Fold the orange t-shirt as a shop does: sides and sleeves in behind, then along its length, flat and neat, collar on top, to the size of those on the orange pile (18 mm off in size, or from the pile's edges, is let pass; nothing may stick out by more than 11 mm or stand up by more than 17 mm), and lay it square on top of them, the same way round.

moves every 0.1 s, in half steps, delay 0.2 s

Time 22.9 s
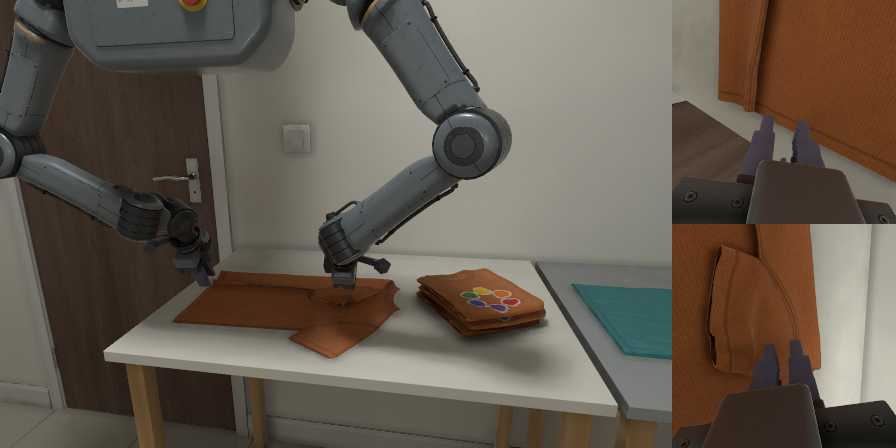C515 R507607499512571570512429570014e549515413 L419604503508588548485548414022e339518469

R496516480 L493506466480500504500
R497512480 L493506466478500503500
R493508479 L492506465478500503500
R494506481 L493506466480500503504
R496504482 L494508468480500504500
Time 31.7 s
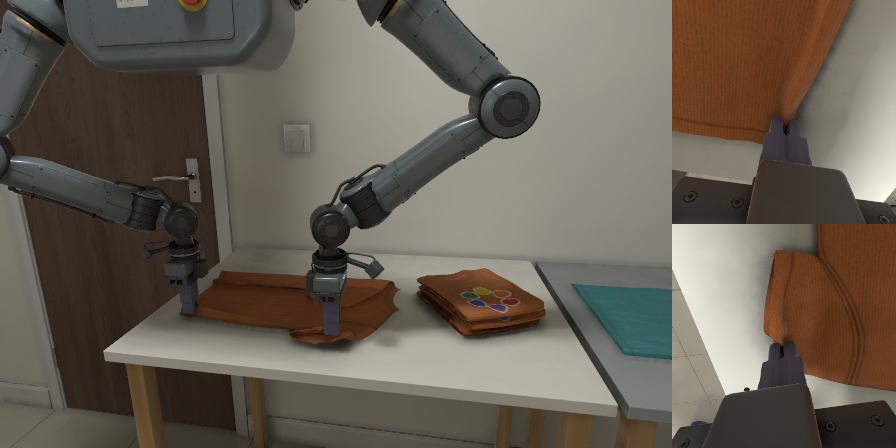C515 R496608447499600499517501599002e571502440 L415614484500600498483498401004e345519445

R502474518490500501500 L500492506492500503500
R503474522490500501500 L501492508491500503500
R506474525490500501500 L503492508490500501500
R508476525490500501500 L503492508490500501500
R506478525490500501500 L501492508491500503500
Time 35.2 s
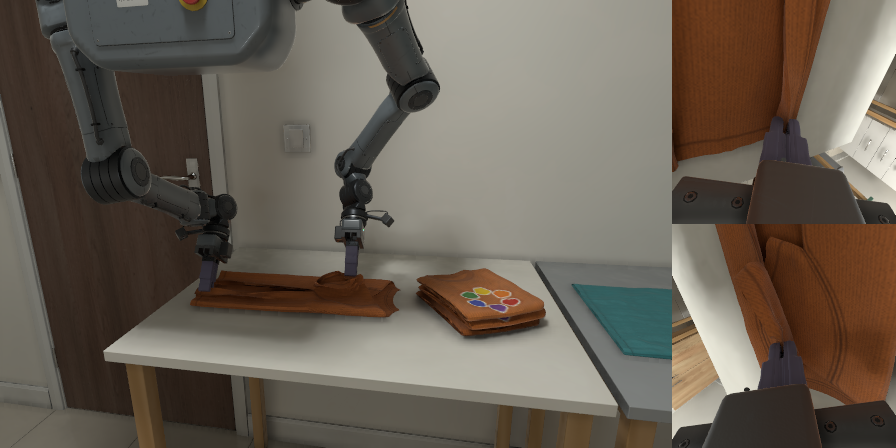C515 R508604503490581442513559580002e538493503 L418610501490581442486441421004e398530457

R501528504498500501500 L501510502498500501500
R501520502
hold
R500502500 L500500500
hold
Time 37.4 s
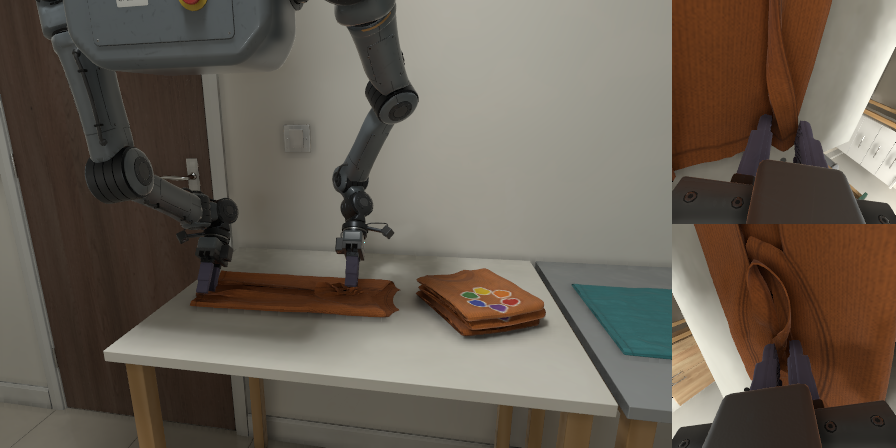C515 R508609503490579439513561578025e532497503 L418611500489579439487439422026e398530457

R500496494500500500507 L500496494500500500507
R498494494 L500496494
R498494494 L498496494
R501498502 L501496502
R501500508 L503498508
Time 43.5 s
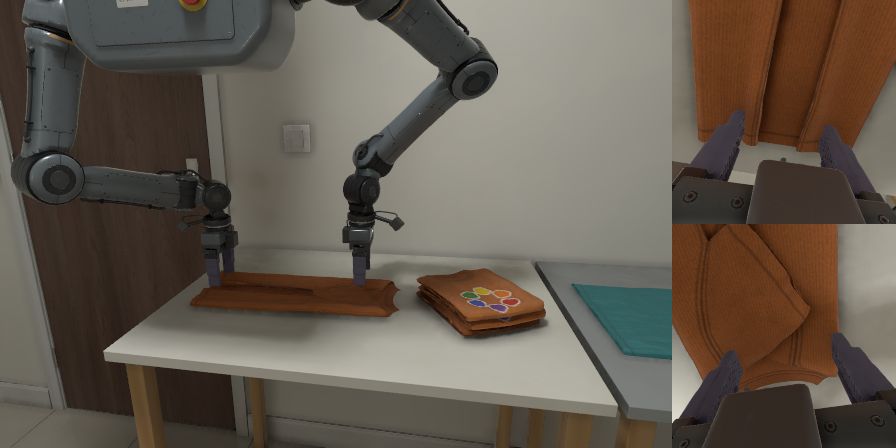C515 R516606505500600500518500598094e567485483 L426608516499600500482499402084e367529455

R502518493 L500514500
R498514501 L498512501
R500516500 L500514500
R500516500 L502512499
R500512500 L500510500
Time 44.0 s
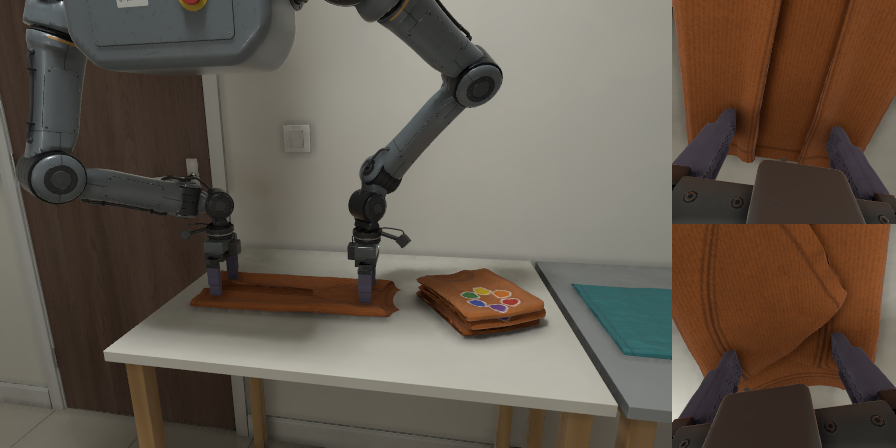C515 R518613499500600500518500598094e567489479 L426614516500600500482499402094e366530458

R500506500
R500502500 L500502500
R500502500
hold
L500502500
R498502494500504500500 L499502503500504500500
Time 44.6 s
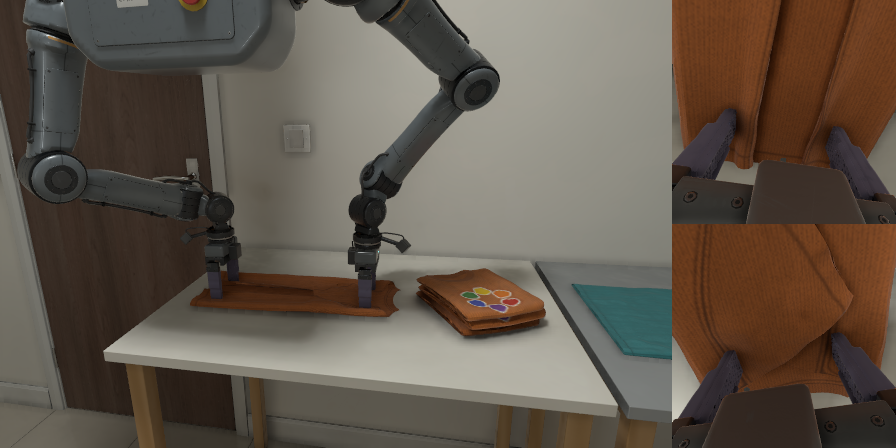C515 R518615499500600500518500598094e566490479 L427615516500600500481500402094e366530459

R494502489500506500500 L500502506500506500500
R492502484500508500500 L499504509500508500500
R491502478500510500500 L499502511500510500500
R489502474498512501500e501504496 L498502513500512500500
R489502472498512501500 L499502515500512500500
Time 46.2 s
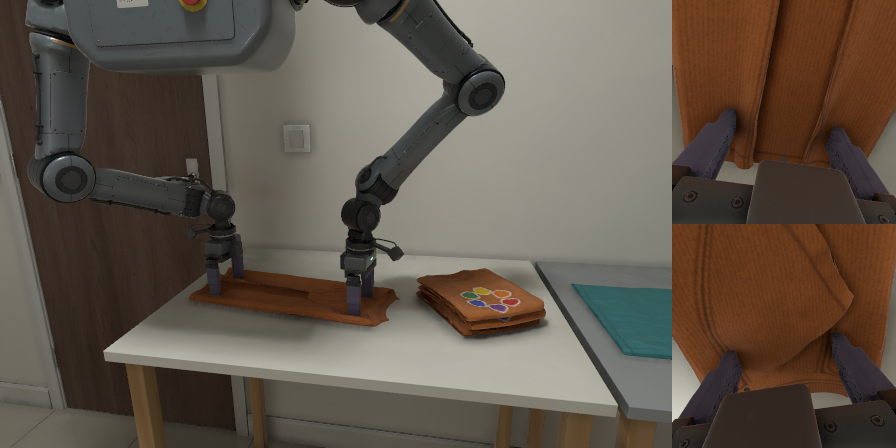C515 R513615488500600500536500593094e568493475 L427615522500600500463500407094e367530464

R482502470500516500500 L503502516500514500500
R481502468500516500500 L503502516500516500500
R478502467500516500500 L505502515500518500500
R476502466500518500500e493512492 L507502515500518500500
R475502464498520501500 L508502516500518500500
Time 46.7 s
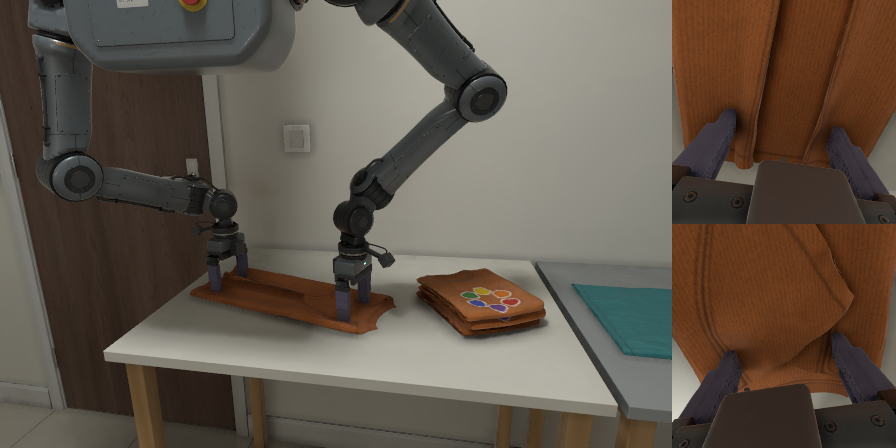C515 R508615481500600500549500587094e567496471 L428615526500600500451500413094e369530468

R473502465498520501500 L509504516500520500500
R469502464500520500500 L511502515500520500500
R468502462500520500500 L511502515500520500500
R466502463500520500500 L513504515500522500500
R465502465500520500500 L515502514500522500500
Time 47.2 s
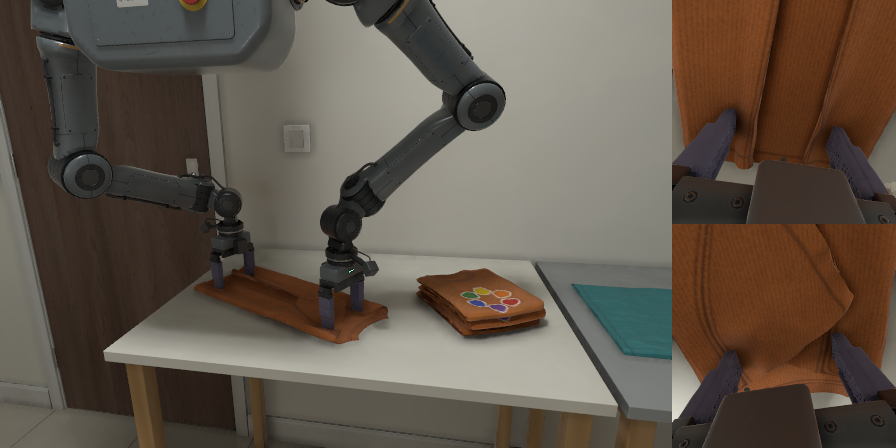C515 R500615471500600500566500575094e565501467 L430615531500600500435500424094e371530476

R463502466500522500500 L515502514500522500500
R463502466500522500500e484522489 L516504511500522500500
R463502466498522501500e482522489 L518502511500522500500
R461502466498522501500e482524485 L520502510500524500500
R460502467500522500500 L523502507500524500500
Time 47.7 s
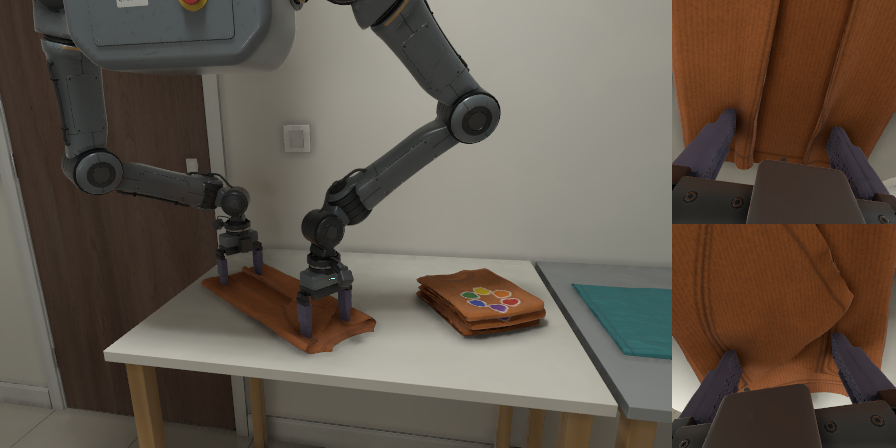C515 R491615462500600500580500560094e561507463 L435615535499600500421500439094e374529482

R458502468500522500500 L523502505500522500500
R456502468501524502500 L523502505497522499500
R456502470500524500500 L525502504497524499500
R457502472500522500500 L526504502500524500500
R456502475500522500500 L523502501500522500500
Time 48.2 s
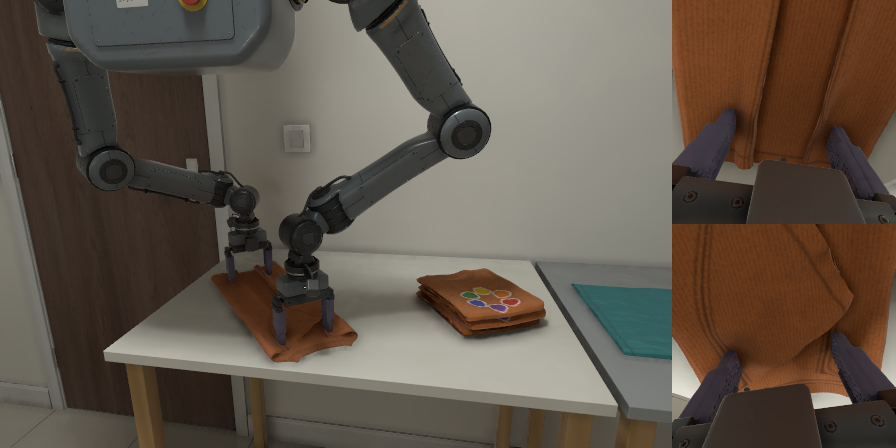C515 R481615454500600500590500544094e557512458 L440615537500600500410500456094e377529488

R456502477500522500500 L525502498500522500500
R456502477500522500500 L527504497500522500500
R457502478501522502500e469520489 L526502496500522500500
R456502481501522502500e470520491 L525502494500522500500
R456502483500520500500e468520485 L525504492500522500500
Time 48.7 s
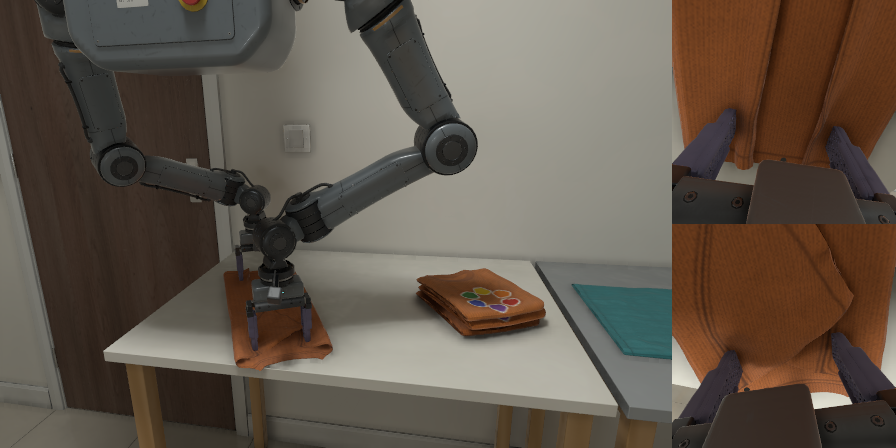C515 R468615447500600500598500522094e548520452 L447615537500600500403500477094e382527494

R459502484500520500500e467518484 L525502492500522500500
R460502486498520501500e468516485 L526502489500520500500
R462502487498520501500e468516487 L526504489498520501500
R460502488500520500500e471516489 L523502488498520501500
R463502489500518500500 L521502487500518500500
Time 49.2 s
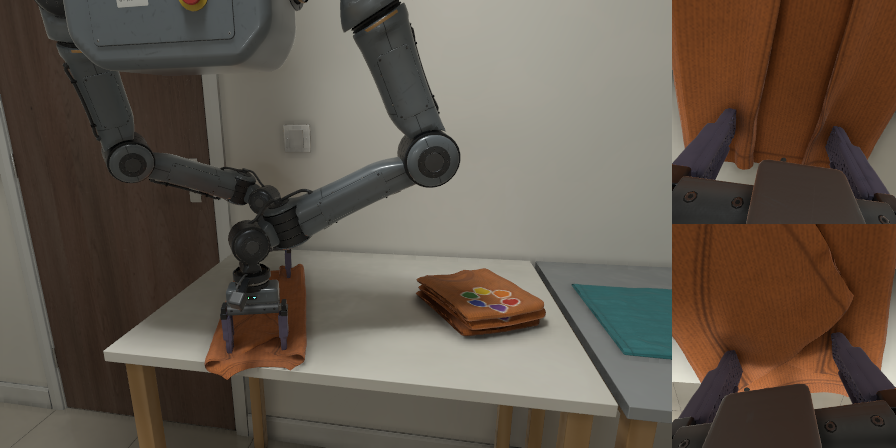C515 R457615443500600500600500503094e539524448 L454615536499600500400499497094e386526498

R465502491500516500500 L520504485500518500500
R466502492501516502500 L521502487499518498500
R468502494500516500500 L521502487500516500500
R469502496500516500500 L516504486500514500500
R471502495500514500500 L516504486498514501500
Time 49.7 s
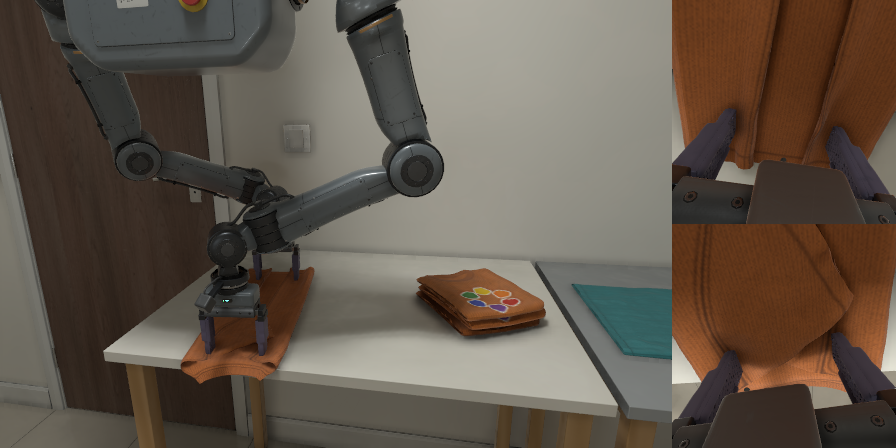C515 R449615441500600500599500489094e533527445 L459615533500600500401500511094e389525499

R474502498500512500500 L515502487498512501500
R487502498 L509502491500508500500
R495502497
hold
hold
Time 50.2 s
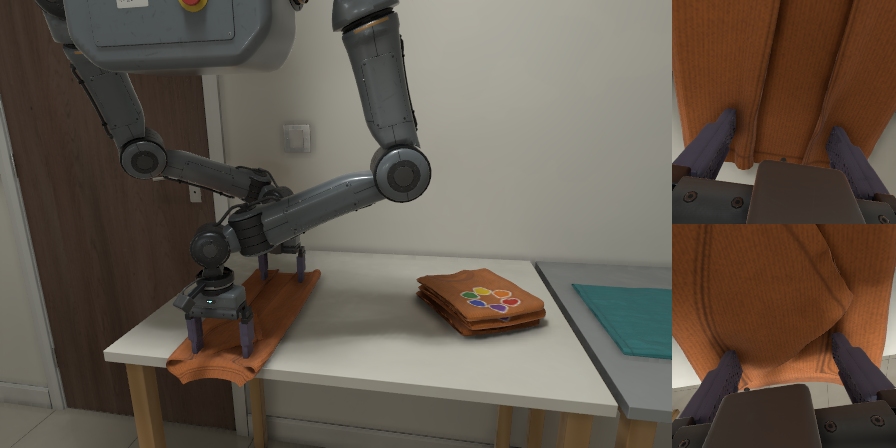C515 R443615440500600500598500479094e528529443 L462615531500600500402500521094e392524500

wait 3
R499502496 L501504496
R498502494 L499504492
R497502492 L499502490
R499502492 L499502490
R500494494 L498496494
R501486497 L499486496
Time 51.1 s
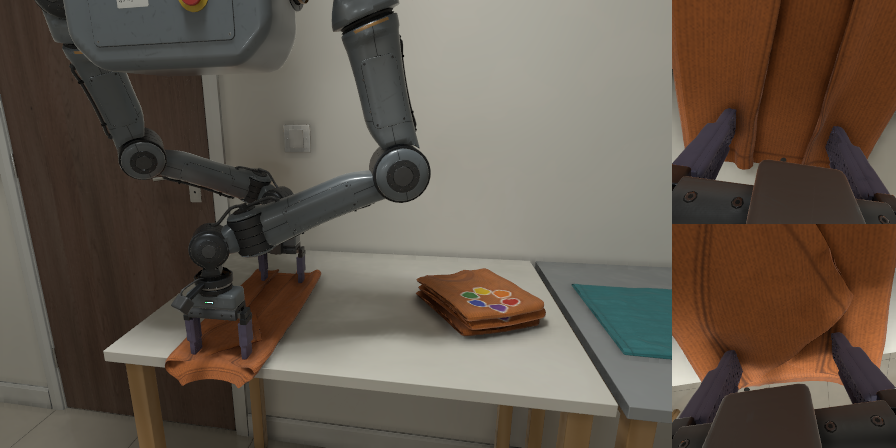C515 R443615439500600500598500479094e527529443 L462615530500600500402500521094e391525500

R499472498 L499472498
R500458500500500500490 L502458499500500500490
R500448500500500500471 L500448500500500500471
R500444500500500500460 L502444499500500500460
R500444500500500500460 L502442499500500500460e521512461
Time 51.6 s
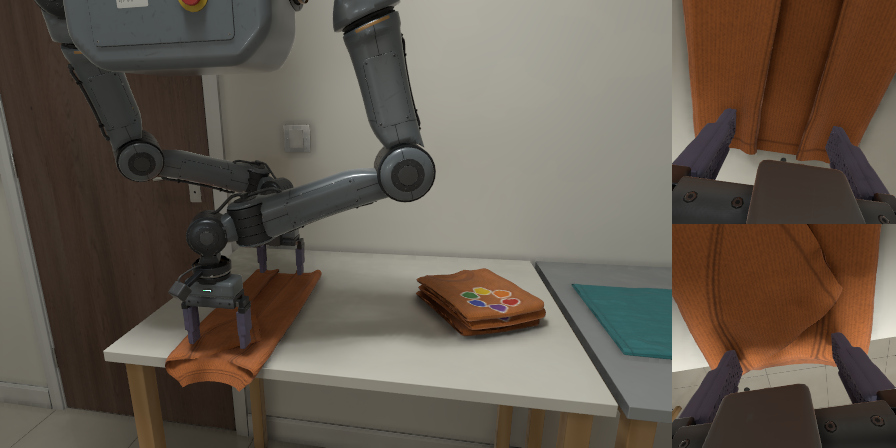C515 R443606439500600500598500479094e530529441 L462606529500600500402500521092e390526497

R501448502500502500460 L500448500498500501460e530514446
R502468499500500500460 L499470498498500501473e525508462
R500490500500500500472 L500492500e509502489
hold
R498502501
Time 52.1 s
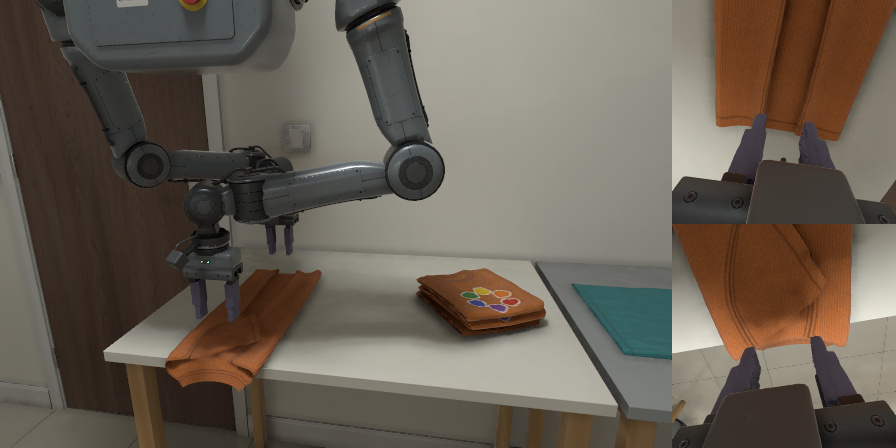C515 R443595439500600500598500479053e532528438 L462596529500600500402500521036e396528488

hold
hold
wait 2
L500500500500498500500
L503500501500494500500
L505502503502488499500e498502494
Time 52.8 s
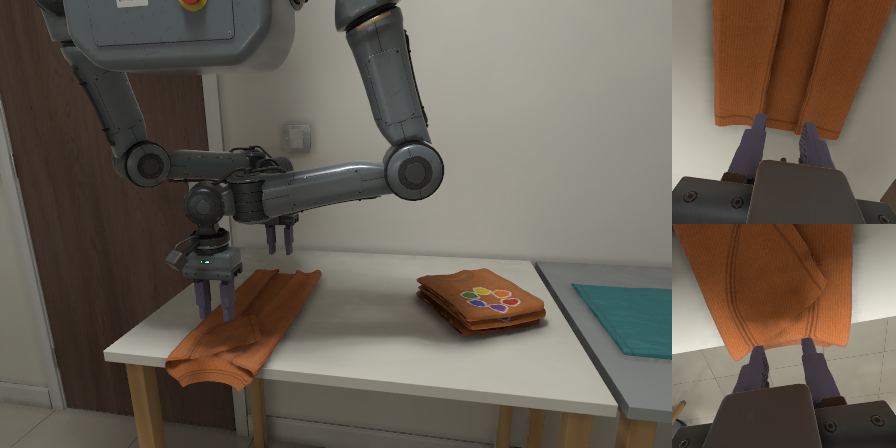C515 R443596439500600500598500479036e532528438 L462596529500600500402500521036e396528488

L508504506501482497500
L511504507499478498500e498504488
L512502511501472497500e501504483
L512504511501466496500e497504484
L507506515501462496500e496504482
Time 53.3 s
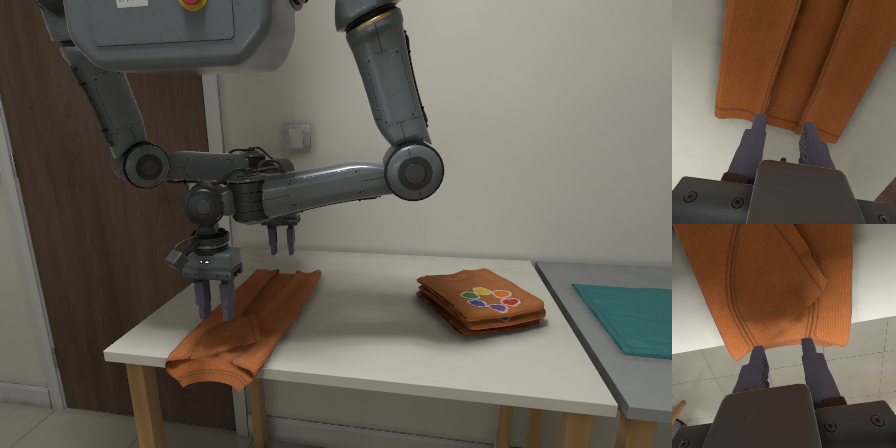C515 R443596439500600500598500479036e532528438 L464596531501600500400501508036e396529487

L504504520501458497500e498504482
L502506518501454497500e497506480
L497506518499452498500e497504478
L489506518499450498500e497504478
L483508518499450498500e495504478
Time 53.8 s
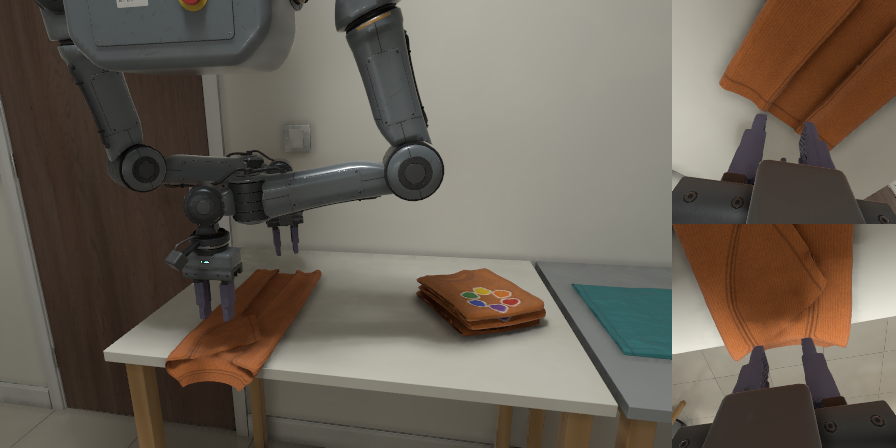C515 R443596439500600500598500479036e532528438 L466598535504600501406504465036e395530480

L476508516500450500500e495504478
L472508511501450502500e495504478
L468508506501450502500e495504478
L465510503498452501500e496502480
L465508501498456501500e496502482
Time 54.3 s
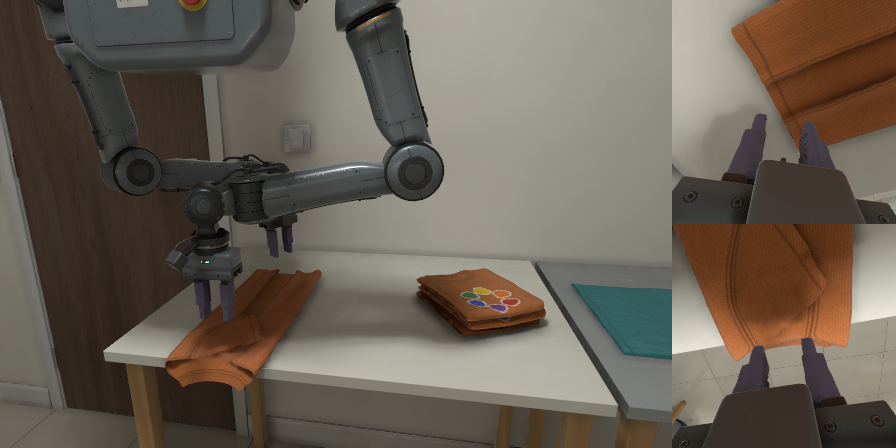C515 R443596439500600500598500479036e532528438 L460600539503600502433504426036e395531474

L466508499499460503500e499502484
L469506496499466503500e498502488
L472506492499470503500e499500490
L475504494499476503500e497500492
L481504494499482503500e498500494
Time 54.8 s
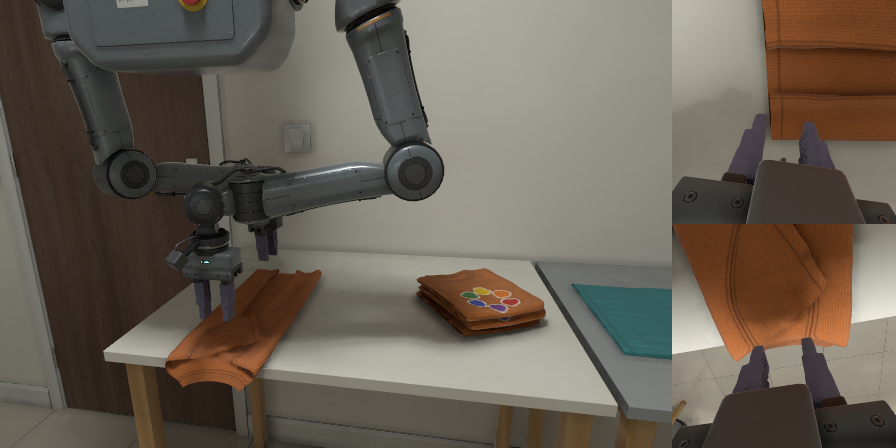C515 R443596439500600500598500479036e532528438 L450602539502600501466501406036e394531469

L488502496499488503500
L495502497498494501500
L497500499500498500500
hold
L500500500
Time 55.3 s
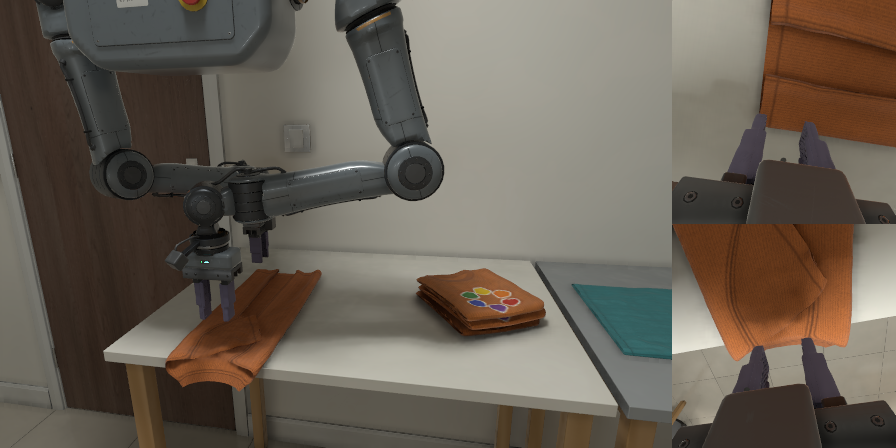C515 R443596439500600500598500479036e532528438 L447603538500600500479500402036e394532468

hold
hold
R520500516500486500500
R540500531500474500500
R550500536500470500500
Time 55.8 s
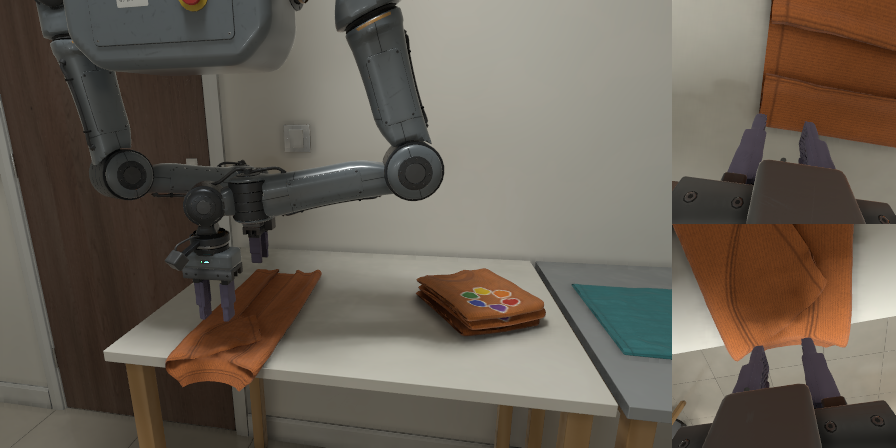C515 R443596439500600500598500480036e534527438 L447603538500600500479500402036e394532468

R547500535500470500500
R546500535502470499500
R546500535502470499500
R548500537500470500500
R547500535500470500500
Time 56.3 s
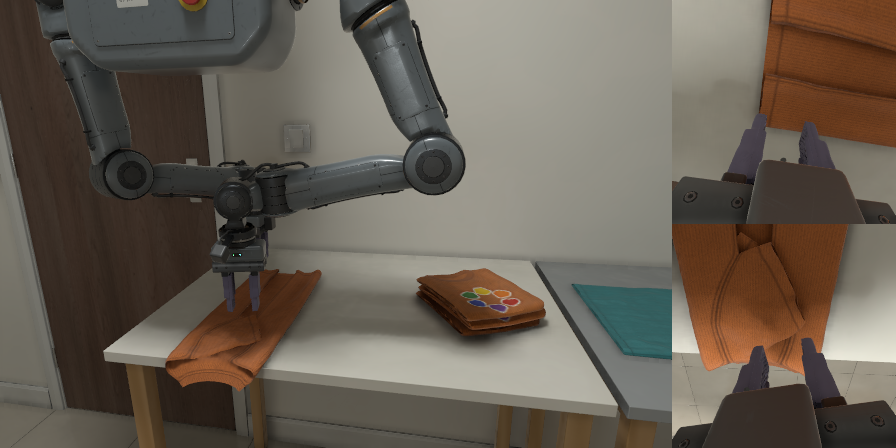C515 R455596449500600500600500506036e541524433 L447603537500600500479500402036e394532468

R547500533500470500500
R546500537500470500500
R546500535499470498500
R542500532499474498500e493500479
R526498521500484500500e497500492
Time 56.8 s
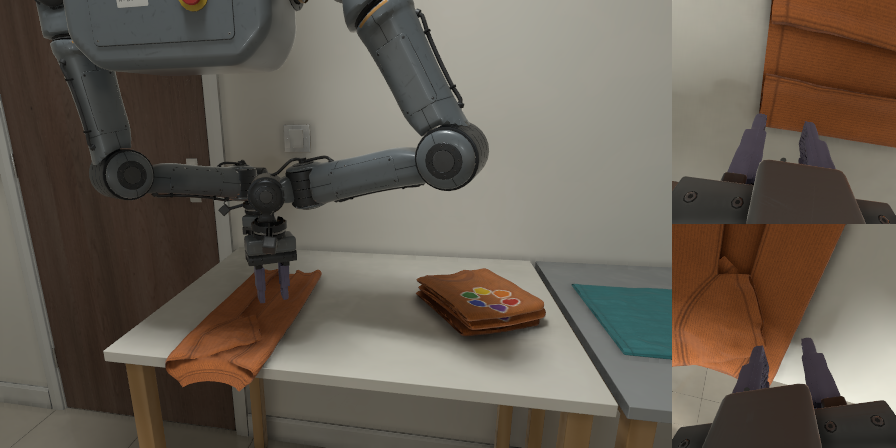C515 R468596459499600500594501535036e545520423 L447603538500600500479500402036e394532468

R509498509e499500498
R500500500e500502500
Re501502502
hold
hold
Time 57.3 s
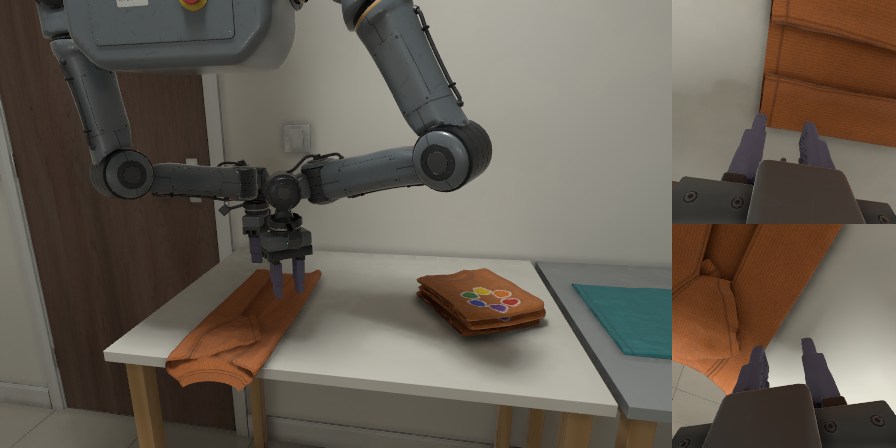C515 R474596463500600500588501547036e544520420 L447603537500600500479500402036e394531468

R499500503
R499502509502498499500
R497504518502496499500e497504505
R499504528502494499500e489506497
R496504531504492499500e486508503
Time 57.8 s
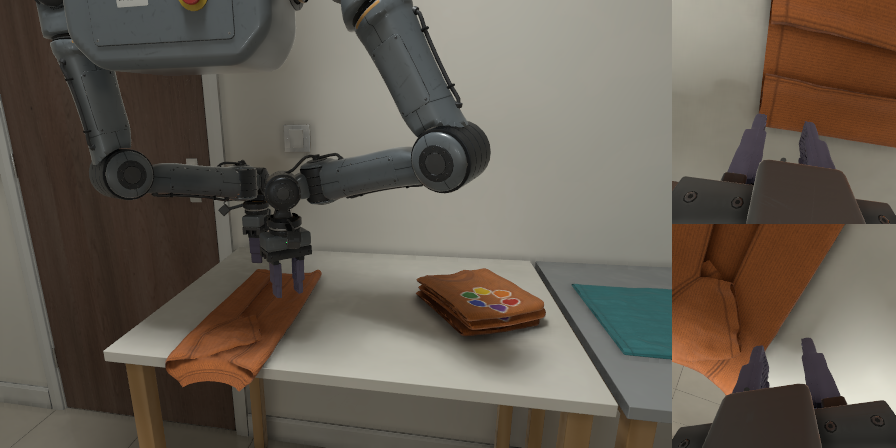C515 R473596465500600501588500548036e544521421 L447603537500600500479500402036e394531468

R496506544506492498500e489510510
R496506552506490500500e482510510
R496506558506488498500e479512513
R498506564506486498500e476514516
R500506570506484498500e474514517
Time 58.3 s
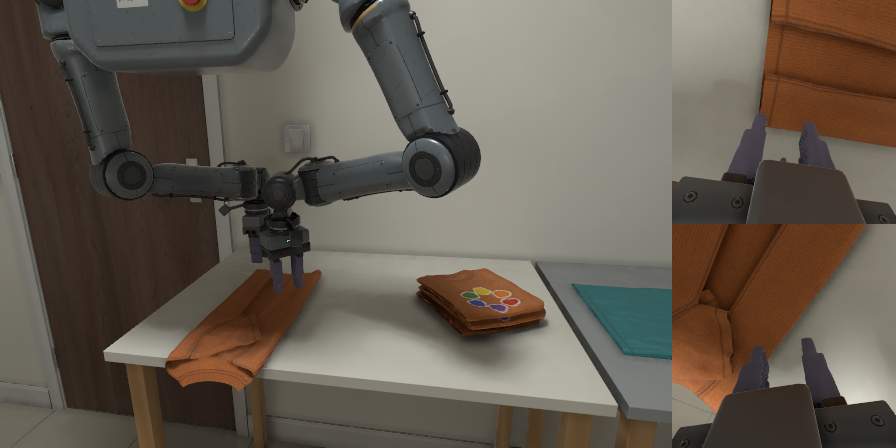C515 R472597476501600504584497555036e538524422 L447603538500600500479500402036e394532468

R503506571505482496500e472514518
R505504572505482496500e471514520
R508502573505482496500e472512522
R510502575504482494500e470512523
R511504570503480495500e466512524
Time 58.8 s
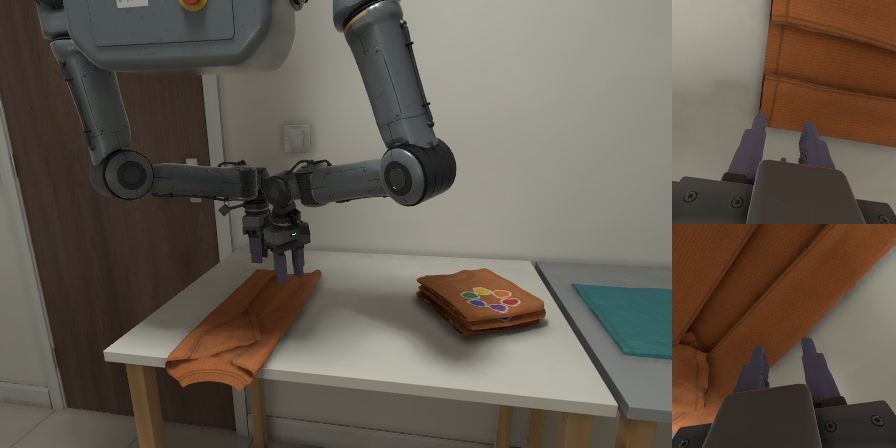C515 R473599496502600509574492567036e529528427 L447603537500600500479500402036e394532468

R514504567501478496500e466512524
R517502564501480496500e466510524
R517502558499480496500e466508524
R515502550499478496500e466508524
R515502546497478497500e466506524
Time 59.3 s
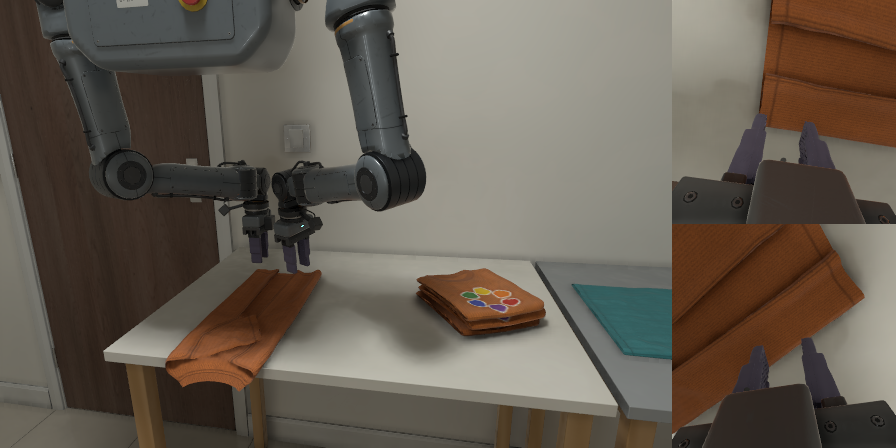C515 R476600515504599510559489580036e519531433 L447603538500600500479500402036e394532468

R515504539495480497500e466504524
R513504534496480499500e465502522
R511504526496480499500e469502521
R507504521496482499500e471502520
R506504517496484501500e473500520
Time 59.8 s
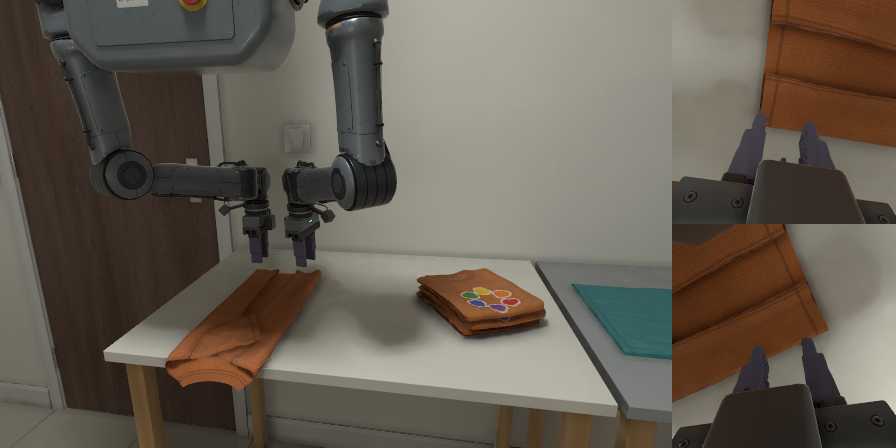C515 R480601526504600507542492590036e508532439 L447603538500600500479500402036e394531468

R504504513494484502500e474500517
R503504509494484502500e478498518
R500504506496486501500e480498515
R501504504496490501500
R499502503496492501500
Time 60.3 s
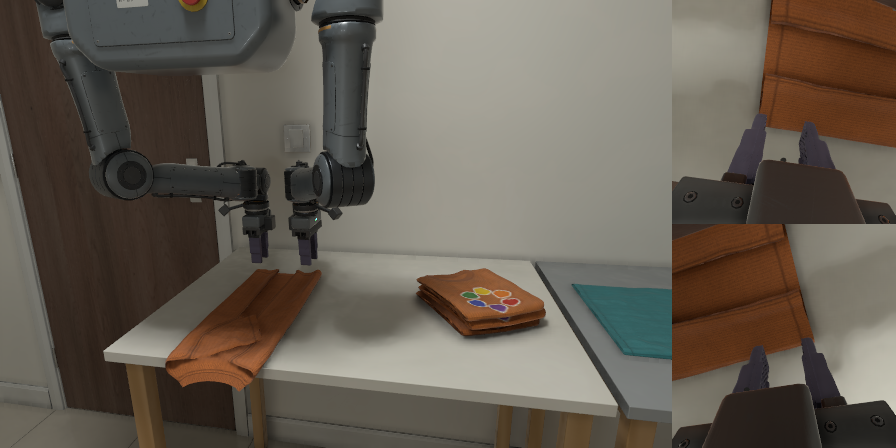C515 R481602530501600502528497596036e501532444 L447603538500600500479500402036e394531468

R501502502498492501500e488500508
R500502500498494501500
hold
hold
hold
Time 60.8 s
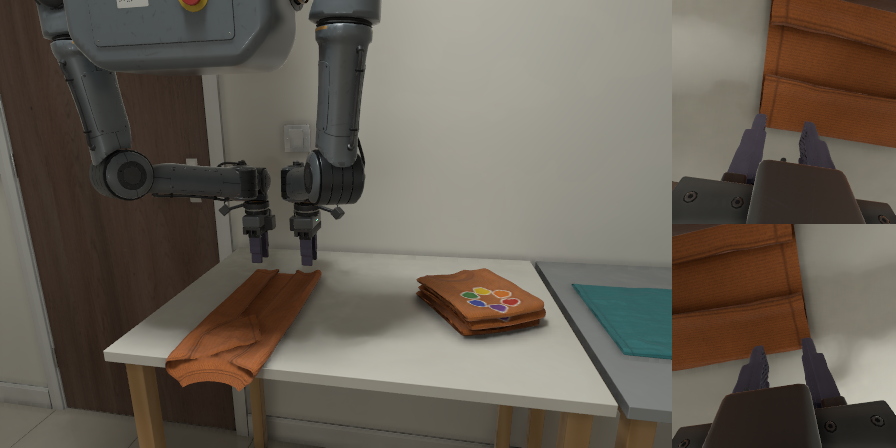C515 R481603530500600500521500598036e499532445 L447603537500600500479500402036e394532468

hold
R499508503 L500508500
R501516502 L500516500
R501520502 L501522502
R501524502 L501524502
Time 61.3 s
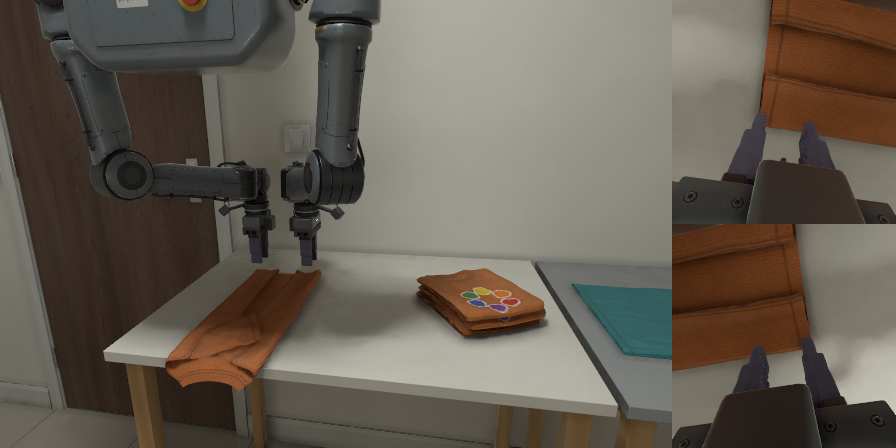C515 R481604531500600500521500598036e498532446 L447604538500600500479500402036e395532468

R501526502 L501526502
R501528502 L499528503
R501528502 L499526503
R499524503 L501524502
R501520502 L501522504
